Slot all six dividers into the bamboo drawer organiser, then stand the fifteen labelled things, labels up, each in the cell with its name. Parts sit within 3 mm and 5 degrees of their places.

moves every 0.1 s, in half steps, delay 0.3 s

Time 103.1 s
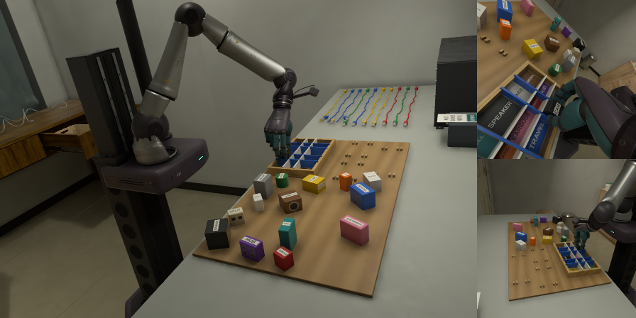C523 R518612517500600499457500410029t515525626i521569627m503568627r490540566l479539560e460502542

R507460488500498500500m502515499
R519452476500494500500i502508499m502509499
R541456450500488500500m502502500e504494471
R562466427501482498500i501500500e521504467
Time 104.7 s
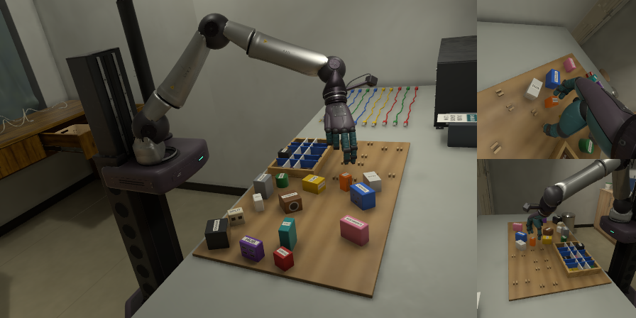C523 R560602470500600500493500400064t515507625i523586625m506586625r490540566l479539560e481516520

R518518479498494499500
R507514488
hold
R499502497501500498500
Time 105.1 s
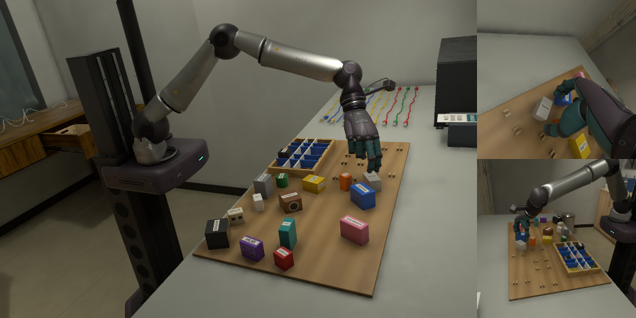C523 R568606461500600501500501400064t515507625i523586625m506586625r490540566l479539560e486522515

R498500499
hold
hold
R497510501
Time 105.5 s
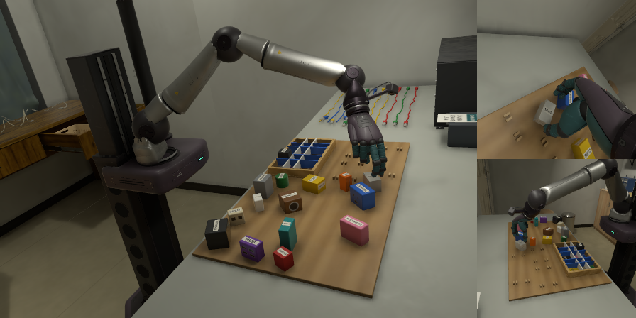C523 R568607461500600500501500400064t515507625i523586625m506586625r490540566l479539560e486522514

R497520501500498500500
R497528501
R498530499
R498528499
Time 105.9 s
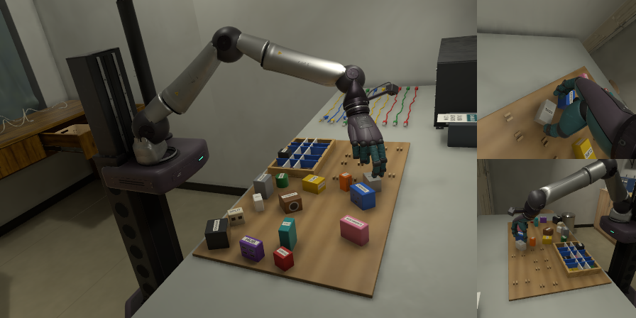C523 R568608461500600500501500400064t515507625i523586625m506586625r490540566l479539560e487523515

R498524499
R498516499
R498510499
hold
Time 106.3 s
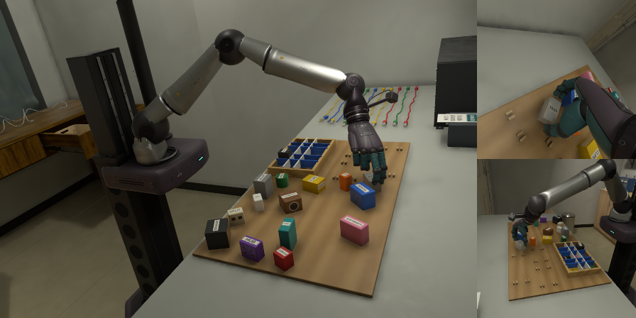C523 R568613461500600500502500400064t515507625i523586625m506586625r490540566l479539560e488525515

hold
hold
Rt501507500i498493500m498494500
Rt502512500
